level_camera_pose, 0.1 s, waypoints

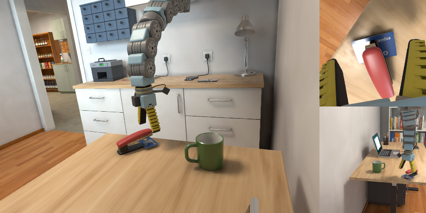R -69 291 742, 1 100 0, 48 -1 -88, 90. Camera 357, -3 28 96, 100 9 0
R483573436501600500548499412090

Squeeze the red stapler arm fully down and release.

R481571434500600500549500413091
